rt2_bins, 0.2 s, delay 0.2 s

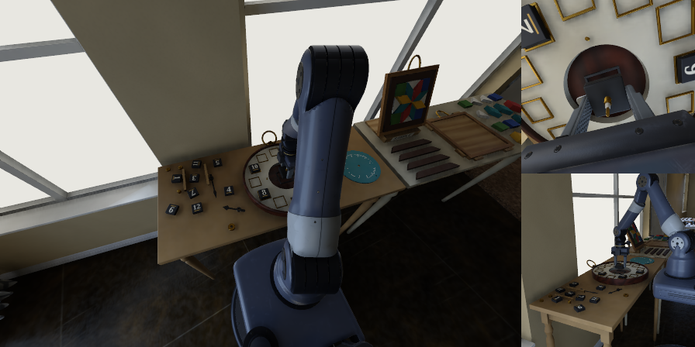R 450 -127 68, 0 0 -100, -100 2 0, 55. Base. Camera 10 131 734, 56 -18 -81, -30 -95 0

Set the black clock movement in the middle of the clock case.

0 128 128 120 128 129 129 151 128 128 128
